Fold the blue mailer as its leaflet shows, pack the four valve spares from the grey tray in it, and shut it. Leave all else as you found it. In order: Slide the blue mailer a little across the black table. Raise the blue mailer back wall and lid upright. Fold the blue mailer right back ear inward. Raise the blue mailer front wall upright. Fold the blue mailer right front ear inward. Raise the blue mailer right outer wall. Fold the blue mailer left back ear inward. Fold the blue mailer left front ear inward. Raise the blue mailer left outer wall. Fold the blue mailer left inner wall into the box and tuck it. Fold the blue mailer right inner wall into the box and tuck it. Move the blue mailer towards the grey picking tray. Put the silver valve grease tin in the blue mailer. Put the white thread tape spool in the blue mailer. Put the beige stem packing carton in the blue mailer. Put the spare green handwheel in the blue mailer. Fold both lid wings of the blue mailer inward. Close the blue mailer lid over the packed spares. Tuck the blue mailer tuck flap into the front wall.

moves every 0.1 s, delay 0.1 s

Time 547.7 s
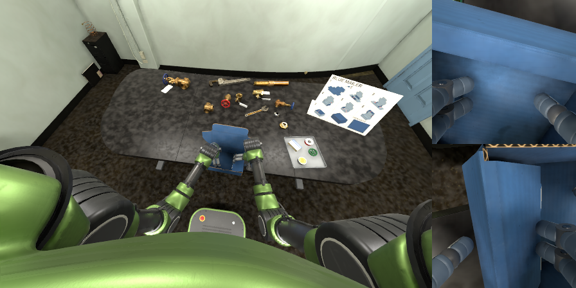C559 R541711342461591509410460518060t500462646i512539647m488539646e557652255 L506715350521598496505503600060t500539646i512463646m488462647e452653260

R501504501t500506499
R501504501499500498500t500506500i500500501m500500501 Li500494502
R501504501499500496500t500506500
R501504501499500493500t500505499i500495500m500495500
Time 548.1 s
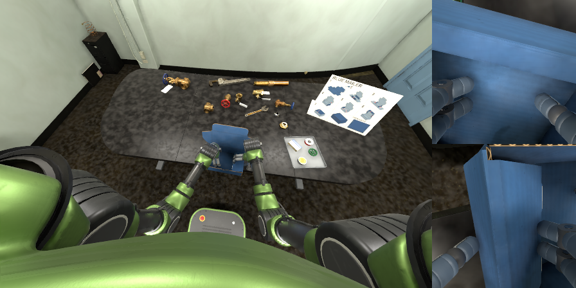C559 R541712342461592508410460518055t500468646i512540646m488540646e557652255 L506715350521598496505503600060t500539645i512462646m488462647e452653260

R502505500498500491500i500493500m500493500
R502505500498500491500t500504498i500492499m500492499
R503505500498500491500t500504499i500493499m500493499
R503505500498500491500t500504500i500495500m500495500 Li500493503
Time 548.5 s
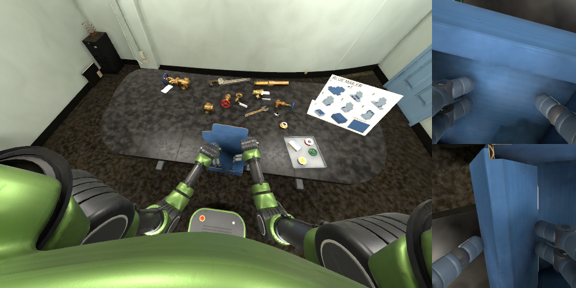C559 R542713342469595507407469519046t500473644i512536646m488536646e556651257 L506715350521598496505503600060t500539645i512462646m488462647e452653260

R503504500498500491500t500504500i500496500m500496500
R504504500498500492500i500496500m500496500
R503503500498500492500t500504500i500495500m500495500 Li500493502
R503503500498500493500t500504499i500494499m500494499 Lt500508501
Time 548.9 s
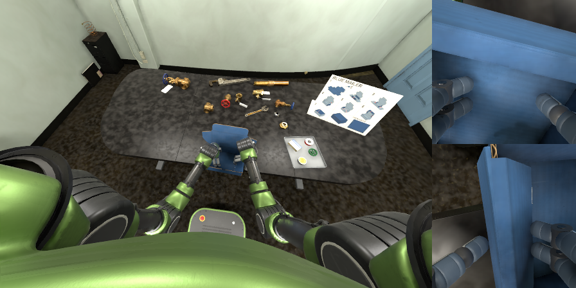C559 R543714342478597505405477519040t500476644i512533646m488533646e555651258 L506715350521598496506503600062t500541645i512462647m488462647e452653260

R503503500499500494500t500505499i500494500m500494500
Rt500506498i500493499m500493499
Rt500506498i500493499m500493499 Lt500507501
R501501501t500506499i500493499m500493499
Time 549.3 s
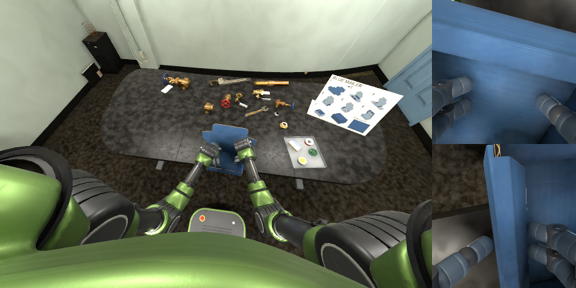C559 R544715341484599504403484520030t500481643i512529646m488529646e554651259 L506715350521598496506503600062t500540646i512462647m488462647e452653260

Rt500506499i500493499m500493499
Rt500506499i500493499m500492499 L500500501500500500500
Rt500507498i500491499m500491499
Rt500508497i500490498m500490498 Lt500506500
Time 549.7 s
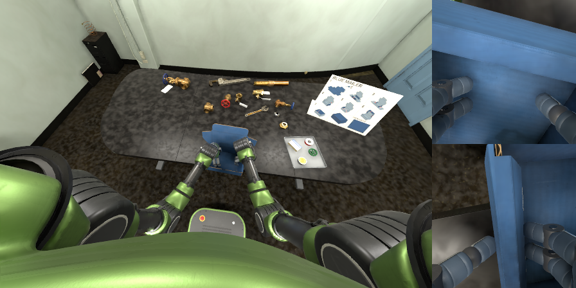C559 R544715341485599504403484520024t500485643i512526646m488526646e554651259 L506715350521598496506503600064t500543646i512461647m488462647e452653260

Rt500509497i500490498m500489498 L500501499t500501500i500495501
Rt500511496i500489497m500489497 Lt500497500i500497500
Rt500512496i500489497m500489497 L499502497t500496499i500504499m500506499
R501500499t500513495i500489497m500489497 L499508496499499498500t500482497i500515497m500515497
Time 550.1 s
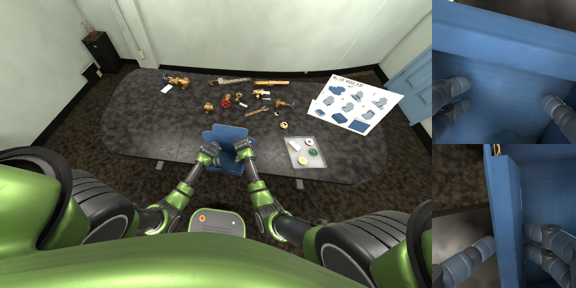C559 R544715341484599504403484520021t500485643i512524646m488524646e554651258 L506715350521598496506503600067t500545646i512459648m488462647e452653259

R502500500t500513495i500488497m500488497 L498513495498499497500t500470492i500526494m500523494
R503500500t500514494i500487496m500487496 L497513495t500473493i500524495m500517496
R504500500 Lt500486497i500515498m500504500
R505500499t500515494i500485496m500485496 L498510499t500514505i500497503m500486504
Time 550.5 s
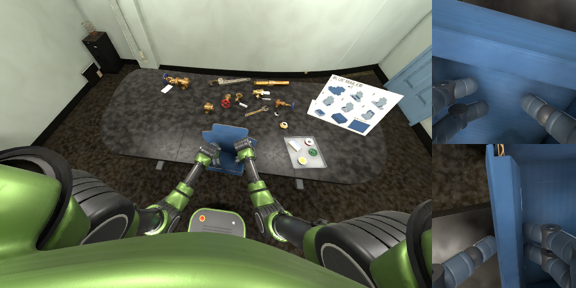C559 R545715341484599504403484520021t500486643i512524646m488524646e554651259 L506716349523597494505505600028t500520641i512470644m488481642e452653260

R505500499 Lt500523506i500486505m500480504
R505500499500500500500t500515493i500483495m500483495 L498509499t500523505i500483506
R506500499500500501500 Lt500524504i500482505
R505500499500500503500t500516492i500481494m500481494 Lt500522503i500481504
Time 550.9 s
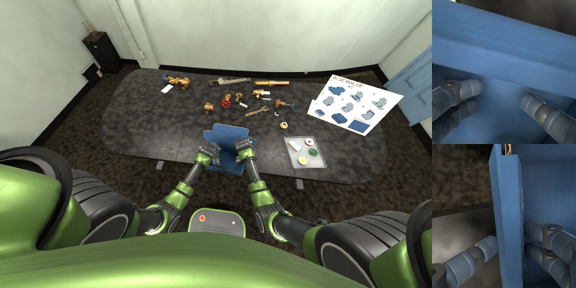C559 R546715341484599504403484520020t500488643i512525646m488525646e555651258 L506716350524597495505504600040t500526643i512471644m488466646e452653260

R505499499500500504500i500480494 Lt500521501i500480503
R505499499501500504500t500516491i500480493m500480493 Lt500519501i500479503
R504499499501500505500t500517491i500479493m500479493 Lt500516500i500478502
R503498500501500505500t500517491i500480493 Lt500511500i500477502
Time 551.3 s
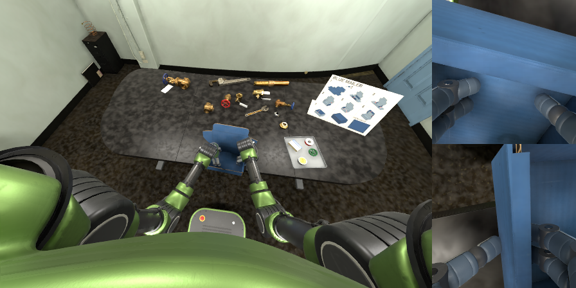C559 R546715341480598504404479519010t500492641i512520645m488519645e556651257 L506715351524597496506503600061t500543645i512468646m488463646e452653260

R502497500501500505500t500517492m500483494 Lt500508501i500477502
R501496501502500505500t500517491i500485494m500485494 Lt500505501i500476502
R501496500502500505500t500518491i500484494m500484494 Lt500502501i500475502
Rt500519489i500483493m500483493 Lt500501501
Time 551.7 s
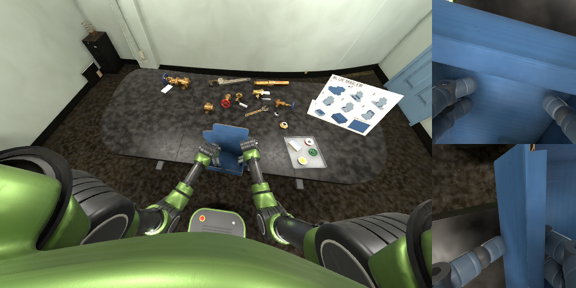C559 R547715341474596505405474519003t500495641i512515645m488515644e556652256 L506715351523597496506503600066t500547646i512465646m488463646e452653260

Ri500482493m500482493 Lt500500501i500476501
Rt500520489i500481492 Lt500498501i500475501
R501497501500500501500 Lt500497501
Lt500496500
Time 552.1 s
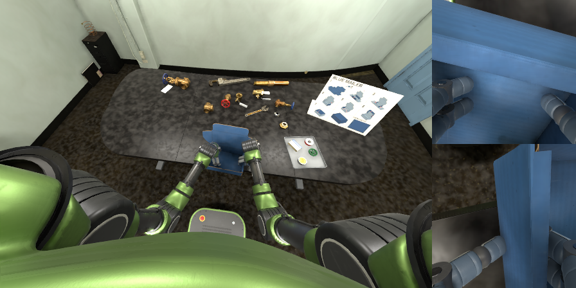C559 R547715341472596506406472519003t500495641i512515645m488515645e556652255 L506715351523597496506503600067t500546646i512461647m488463646e452653260

Rt500520488m500481491 Lt500496500
R500498500 L499511492t500495500i500482500
R500498500500500499500 L500493491t500494500i500483501
R500498501500500497500 L503473491498499498500t500492500i500486501
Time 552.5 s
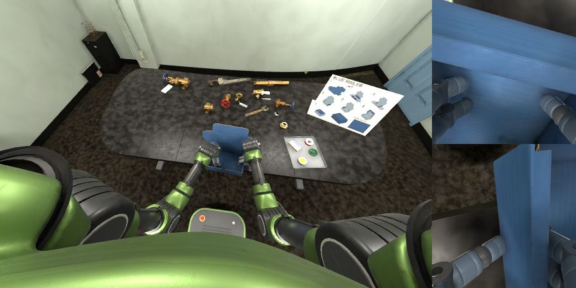C559 R547715340472596506406471519003t500495642i512515645m488515645e556652255 L506715351523597496505503600069t500545646i512456647m488463646e452653260

R499499500499500496500 L516456492497500491500t500491500i500502500
R499501499499500496500 L531446494496500482500t500497499i500516499
L544451492495501475500t500501500i500518499
L553459491494501471500t500502500i500513499
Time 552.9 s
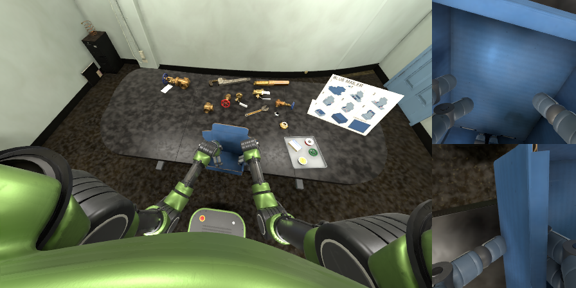C559 R547715341475597505405475519003t500495642i512515645m488515645e556651256 L512703348534594492506506600063t500537645i512452647m488462646e451653258

L558470490494501473500
L560482489495501478500i500503500
L560493488496500482500
L557501489497500485500i500501500
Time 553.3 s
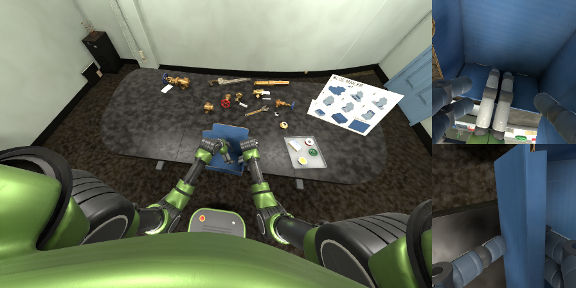C559 R547715341476597505405476519003t500495642i512515645m488515645e556651256 L531694345558581487509510599060t500539646i512461647m488462646e453652261

L541503492498500489500
L523502495
hold
hold
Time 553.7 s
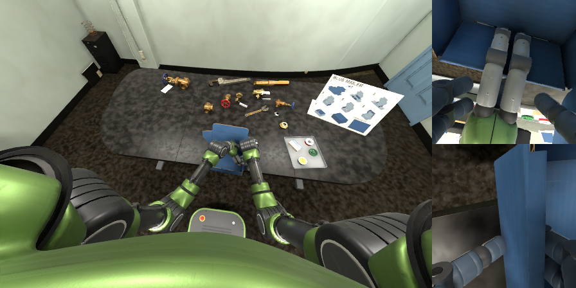C559 R547715341476597505405475519003t500495642i512515645m488515645e556651256 L543694342566574485510511599060t500539646i512462647m488462646e455652263

hold
hold
Rt500519489i500480491 L500500499
hold
R500499498 L500499497
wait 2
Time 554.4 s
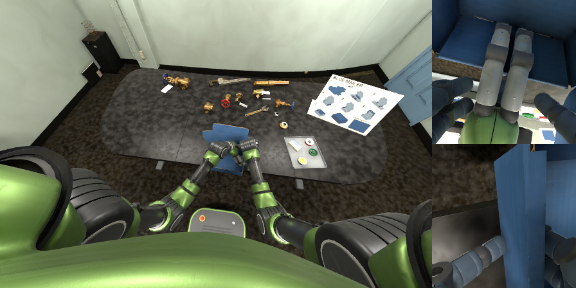C559 R547715341476597505405475519003t500495642i512515645m488515645e556651256 L544694342567573485510511599060t500539646i512462647m488462646e455652263

hold
hold
L500504498
L501508497
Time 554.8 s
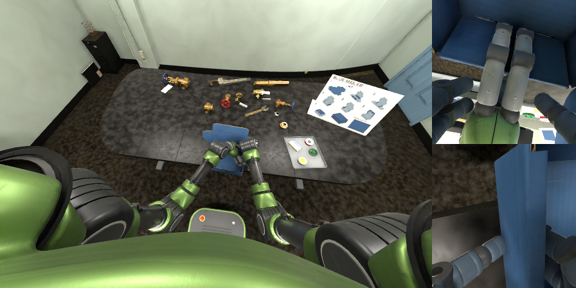C559 R547715340476597505405475519003t500495642i512515645m488515645e556651255 L544694342567573485510511599060t500539646i512462647m488462646e455652262

L501510496500499500500
L500510497
L499510497
L499510497
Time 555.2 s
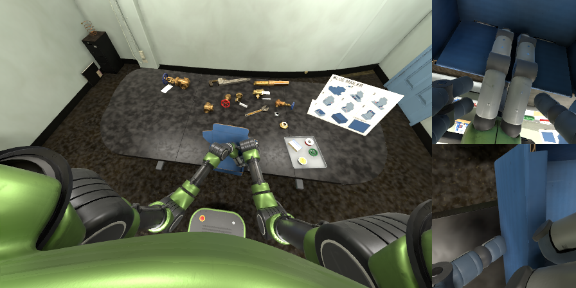C559 R547715340476597505405475519003t500495642i512515645m488515645e556651255 L544697341567573485510511599060t500539646i512462647m488462646e455652262

L499511497
L498513497
L498513496
Lt500502500
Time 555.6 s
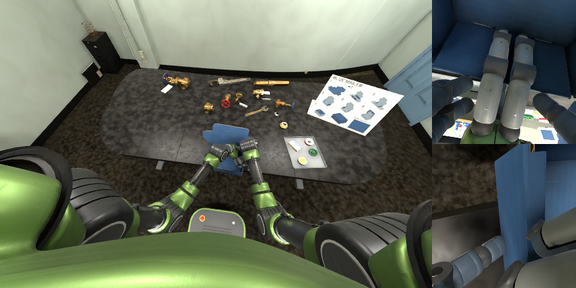C559 R547715341476597505405476519003t500495642i512515645m488515645e556651256 L545698342568572487509509599059t500537645i512461647m488462646e454652262

Lt500503500
Lt500503501
Lt500503501
hold
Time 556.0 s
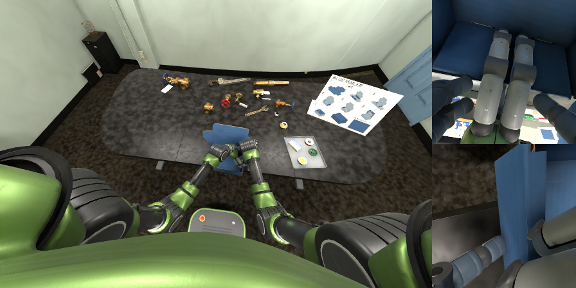C559 R547715341476597505405476519003t500495642i512515645m488515645e556651256 L545698342568572487509509599059t500537645i512461646m488462646e454652262

Rt500518490 Lt500504501
Rt500509496i500490496m500491496 L498514495i500501500
Rt500499500i500501500m500501500 L497516494498501502500t500505501
Rt500498500i500502500m500502500 L497519494t500505502i500502501
Rt500497500i500503500m500503500 L496521493
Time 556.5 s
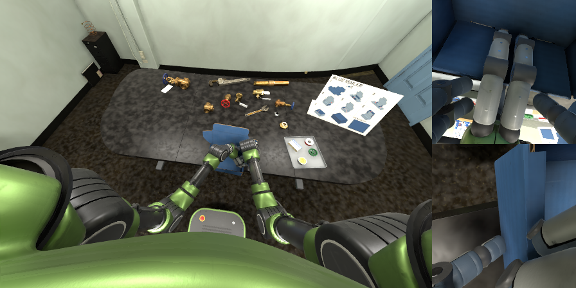C559 R547715341476597505405476519006t500494642i512517646m488516646e556651256 L545698342569572487509509599059t500538645i512462646m488462646e454652262

Rt500497500i500503500m500503500 L496522493498502503500t500505502
Rt500487501i500509500m500509500 L497523493
Rt500485503i500507501m500507501 L497524493t500505501
Rt500486503i500504501m500504501 Li500500502
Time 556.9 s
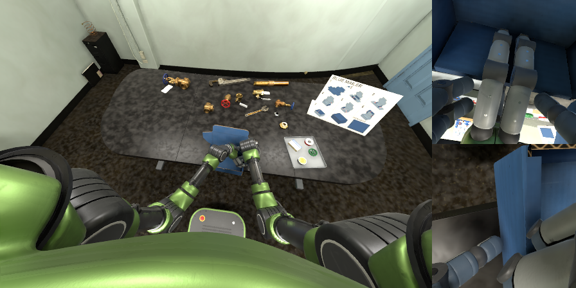C559 R547715341476597505405476519019t500486643i512522646m488522646e556652257 L545698342569571487509509599060t500539646i512463646m488462646e455652262

R500500501m500501501
R500498501t500496501 L497525493
R500496501m500501500
R501494501i500501500 Lt500504501i500499502
